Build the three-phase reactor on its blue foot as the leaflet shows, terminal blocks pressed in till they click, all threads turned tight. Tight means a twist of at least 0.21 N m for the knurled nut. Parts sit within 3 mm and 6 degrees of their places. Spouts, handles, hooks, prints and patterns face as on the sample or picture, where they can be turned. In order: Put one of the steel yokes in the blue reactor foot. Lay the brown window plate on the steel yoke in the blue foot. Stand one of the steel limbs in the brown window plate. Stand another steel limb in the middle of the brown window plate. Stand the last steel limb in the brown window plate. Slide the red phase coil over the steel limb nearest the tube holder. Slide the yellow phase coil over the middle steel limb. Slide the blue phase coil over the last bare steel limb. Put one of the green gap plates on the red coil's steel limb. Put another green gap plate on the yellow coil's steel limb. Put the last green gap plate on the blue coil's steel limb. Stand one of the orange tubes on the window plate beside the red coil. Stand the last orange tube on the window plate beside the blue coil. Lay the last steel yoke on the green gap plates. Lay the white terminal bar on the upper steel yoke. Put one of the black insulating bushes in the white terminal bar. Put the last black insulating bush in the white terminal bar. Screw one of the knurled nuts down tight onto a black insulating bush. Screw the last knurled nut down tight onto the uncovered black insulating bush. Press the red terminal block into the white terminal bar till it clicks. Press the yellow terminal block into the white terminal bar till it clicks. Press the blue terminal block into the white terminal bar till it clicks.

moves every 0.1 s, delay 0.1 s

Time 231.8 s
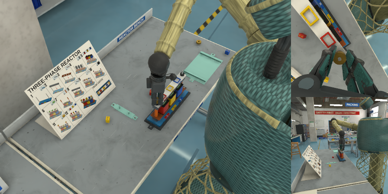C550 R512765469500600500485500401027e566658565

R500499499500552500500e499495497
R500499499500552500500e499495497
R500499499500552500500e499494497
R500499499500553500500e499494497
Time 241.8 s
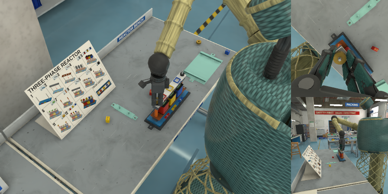C550 R512765469500600500506500600028e564649560

R499499499500507501500
R499499499500508501500
R500499499500512500500e500500500
R500499499500517500500
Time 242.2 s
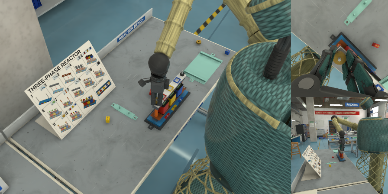C550 R512765469500600500518500598027e564648560

R500499499500515500500
R500500499500511500500
R499500499500508500500
R500500499500497500500
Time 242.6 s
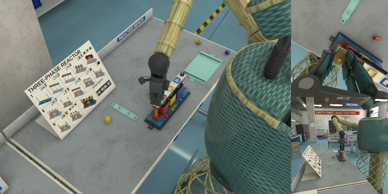C550 R512765469500600500534500594026e564647559

R500500499500495500500
hold
hold
hold
R500500499500500500500
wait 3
R500500499500500500517
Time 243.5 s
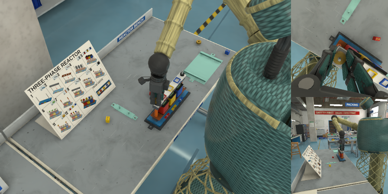C550 R512765469500600500531500595026e564646559

hold
hold
hold
R500497501
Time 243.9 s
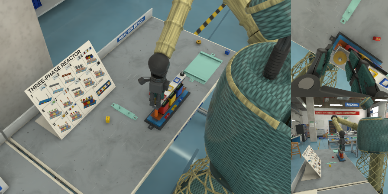C550 R512765469500600500531500595044e564646558

R500487501500498500500
R502476505500496500511e517488504
R509471519500492500500e535489515
R516474534500489500500e550493523
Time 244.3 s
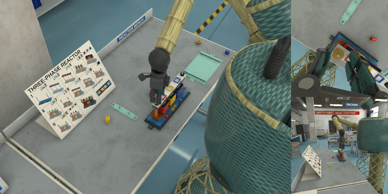C550 R513757473500600501524500597054e572642561

R521483545500487500500e557500527
R522492548500487500500e559507527
R522499548500487499500e558511525
R522502548500487499500e557513522
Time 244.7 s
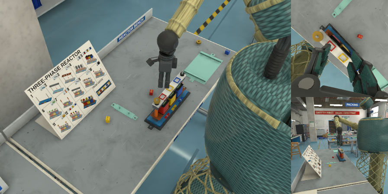C550 R522752493499600500505500600055e598645573

R523504549501487499500e557515520
R523506550501487500500e557517516
R522507549500487500500e556518512
R521508549501487500500e553518509
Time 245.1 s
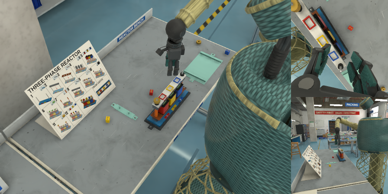C550 R532754515499600499485501599055e623652580

R522509548501487500500e551519506
R522510548501487499500e550520505
R522510549501487499500e548520502
R521510549501487500500e545519499
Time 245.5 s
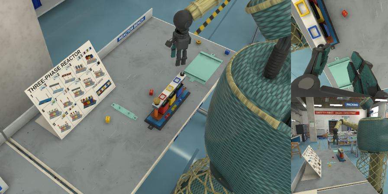C550 R542758536499600499466500594055e646661582

R522510549501487500500e542519497
R521510549501487500500e539519496
R521511549501487500500e537519495
R521511549501487499500e534518495
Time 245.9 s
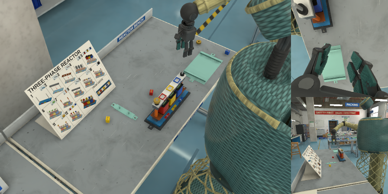C550 R551763557499600499448500586055e665670581

R522512549501487499500e530516494
R522512549501487500500e528515493
R521512548501487500500e524516494
R521513549501487500500
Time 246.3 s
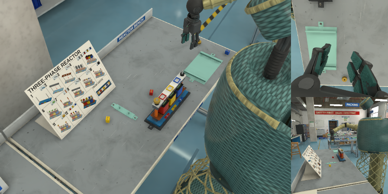C550 R561768578499600499432500574055e677677578

R521515549501487500500
R521516548501487500500
R521517547501487499500
R520518546501487500500e508511498
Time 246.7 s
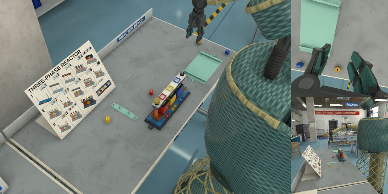C550 R571775599500600499419500559055e683681576

R519520546502487500500
R519525544502487500500
R517531539501487500500
R514534532501488500500
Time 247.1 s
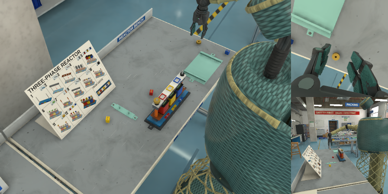C550 R579786618499600499409500542055e684685576

R508531520501492500500
R503524508501495500500
R500512501
hold
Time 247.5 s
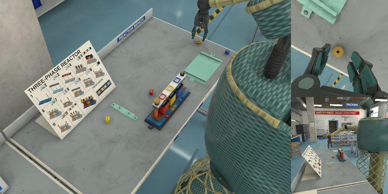C550 R581796624499600500406500533055e680686578

hold
R499499499
hold
hold
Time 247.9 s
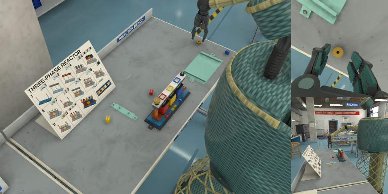C550 R581796623499600500406499534055e680686578

R501505498e501505500
R502513496
R502517496
R501515498
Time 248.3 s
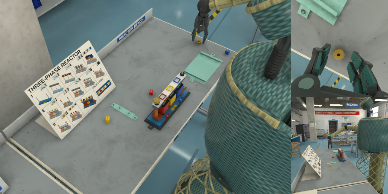C550 R582801622499600500406499534055e680688578

R500511499500501500500
R500505500
R500501500
hold
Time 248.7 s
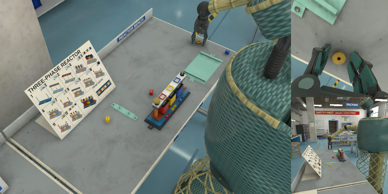C550 R582804623499600500406499535055e679688579

R500500499500500500462
hold
hold
hold
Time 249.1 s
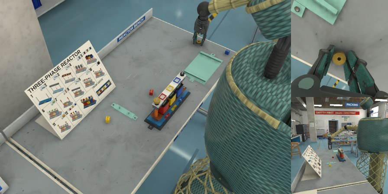C550 R582805622499600500406499535029e679688579

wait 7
R499498499
hold
hold
R499498499
R498490496501498500500
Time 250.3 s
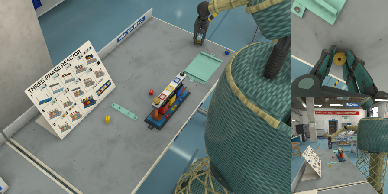C550 R582804622499600500406499535029e679688579

R496482490501495500500
R492477477500489500500
R488476465499484499500
R485476459500483499500e506497497
